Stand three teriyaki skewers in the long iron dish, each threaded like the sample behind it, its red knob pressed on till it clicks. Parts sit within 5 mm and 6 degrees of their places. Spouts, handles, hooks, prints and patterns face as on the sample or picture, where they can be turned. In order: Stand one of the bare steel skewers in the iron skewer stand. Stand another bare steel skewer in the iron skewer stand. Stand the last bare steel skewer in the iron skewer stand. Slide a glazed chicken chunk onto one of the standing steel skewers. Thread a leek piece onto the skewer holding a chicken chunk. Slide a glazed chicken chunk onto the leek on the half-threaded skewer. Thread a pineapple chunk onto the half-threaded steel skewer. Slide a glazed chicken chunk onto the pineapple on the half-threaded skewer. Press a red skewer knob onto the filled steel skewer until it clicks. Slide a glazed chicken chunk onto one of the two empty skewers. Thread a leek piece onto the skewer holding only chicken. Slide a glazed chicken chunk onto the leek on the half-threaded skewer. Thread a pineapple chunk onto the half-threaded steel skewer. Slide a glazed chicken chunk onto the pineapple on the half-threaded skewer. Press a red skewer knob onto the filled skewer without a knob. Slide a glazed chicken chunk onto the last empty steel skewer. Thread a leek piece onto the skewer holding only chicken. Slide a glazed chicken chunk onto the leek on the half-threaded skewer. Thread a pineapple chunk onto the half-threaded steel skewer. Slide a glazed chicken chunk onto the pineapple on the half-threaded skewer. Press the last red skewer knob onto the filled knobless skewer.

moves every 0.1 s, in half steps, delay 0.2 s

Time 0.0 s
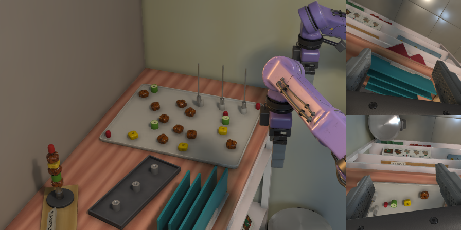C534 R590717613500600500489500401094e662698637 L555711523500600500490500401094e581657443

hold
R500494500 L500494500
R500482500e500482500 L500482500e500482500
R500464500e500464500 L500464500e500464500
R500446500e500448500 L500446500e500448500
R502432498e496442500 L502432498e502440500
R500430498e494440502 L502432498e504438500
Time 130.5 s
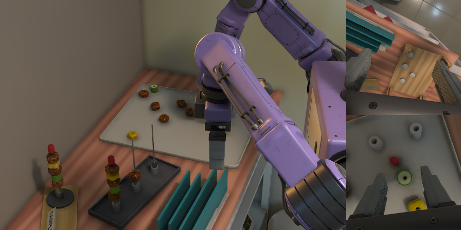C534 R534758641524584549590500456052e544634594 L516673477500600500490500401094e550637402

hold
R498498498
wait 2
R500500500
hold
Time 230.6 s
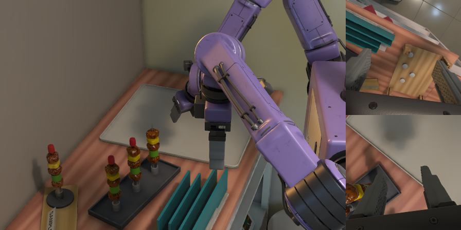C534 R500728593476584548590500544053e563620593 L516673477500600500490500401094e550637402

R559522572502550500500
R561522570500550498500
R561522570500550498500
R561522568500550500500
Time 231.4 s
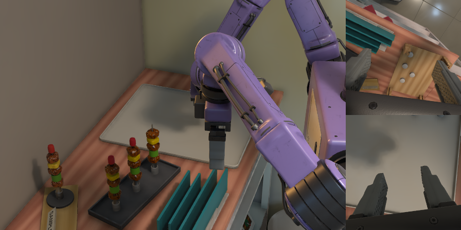C534 R520736617507584554599500487053e563621596 L516673477500600500490500401094e550637402

R561524568502550500500e495516526
R561524568502550498500
R561524566502550498500
R559526566500550500500
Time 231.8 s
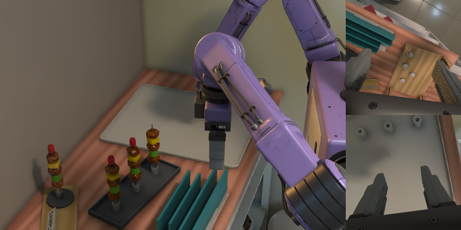C534 R528739627520584550593500463053e563622599 L516673477500600500490500401094e550637402

R559526566500550500500
R559526566500550500500
R561526566500550500500
R561526566500550500500e506528548
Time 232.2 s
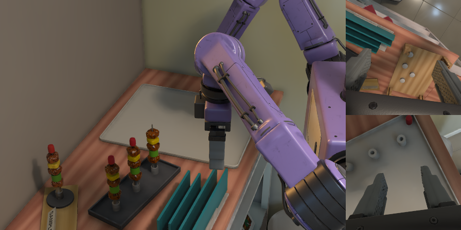C534 R538743637533584543579500439053e562625604 L516673477500600500490500401094e550637402

R561528566500550500500e508532550
R560528564500550500500e508534550
R560530564502550500500e508536548
R560532562502550500500
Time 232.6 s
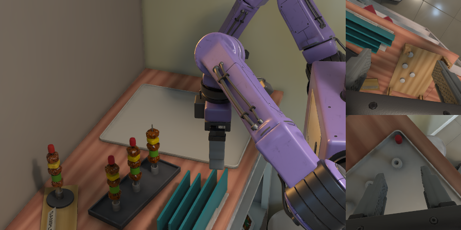C534 R547747648544584532560500420053e563630611 L516673477500600500490500401094e550637402

R558536558502550500500
R552542546500546500500
R543546534500540498500
R527534519500528500500
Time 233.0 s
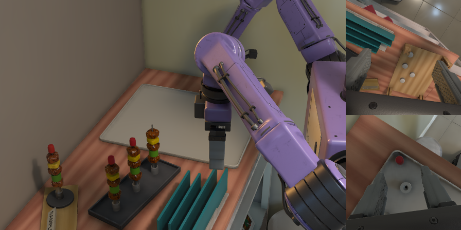C534 R556752658551584519535500406053e564636619 L516673477500600500490500401094e550637402

R514520509
hold
hold
hold
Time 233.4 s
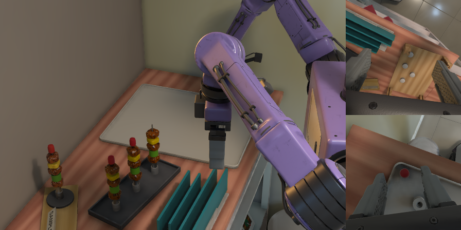C534 R562759662554584509517500401053e564642624 L516673477500600500490500401094e550637402

hold
R504512500500500500471
R510526502
R514536503500498500500
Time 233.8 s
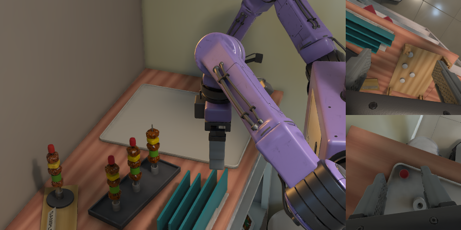C534 R562759662553584509517500401053e564642624 L516673477500600500490500401094e550637402

R514538503
R512534500
R510528500e500520512
R506518500
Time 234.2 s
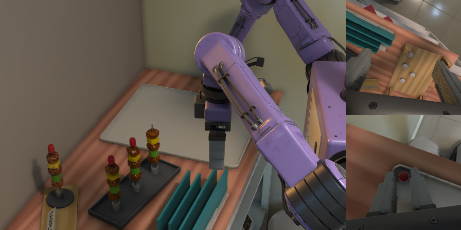C534 R564764662553584509518500402024e563645626 L516673477500600500490500401094e550637402

hold
hold
R502500500
hold
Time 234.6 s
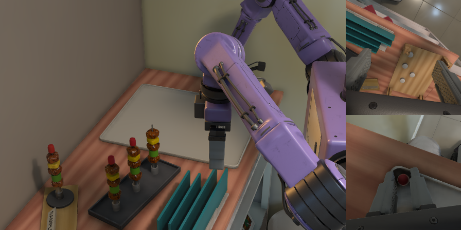C534 R565767662553584510518500402024e563647627 L516673477500600500490500401094e550637402

hold
R500500500500500500476
hold
hold
hold
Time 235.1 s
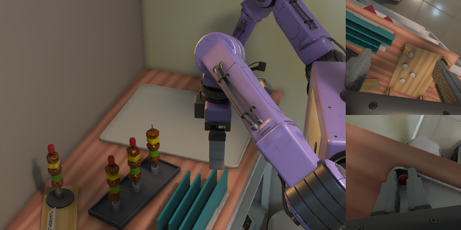C534 R565767662553584510518500402016e563647627 L516673477500600500490500401094e550637402

R500490500
R500474500500498500500
R490452490500490500500
R473436473500478498500
R454428454500468498500
R435428435500460498500e492436440
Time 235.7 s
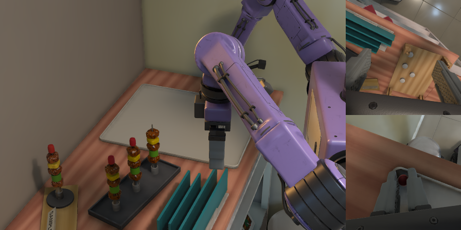C534 R565764662553584510519500402016e564645626 L516673477500600500490500401094e550637402

R421434423500454500500e492442438
R415442419500452500500
R413446417500452500500
R411450414500452500500
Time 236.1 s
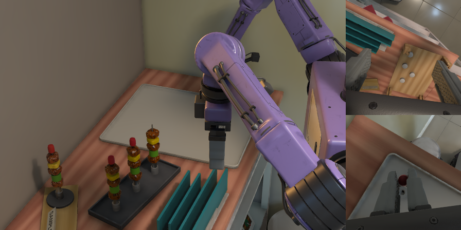C534 R554751652549584523541500409016e563632614 L516673477500600500490500401094e550637402

R409452412498452500500
R409452410498452498500e492472446
R409454410498452500500e494476450
R409454412500452500500e494478452
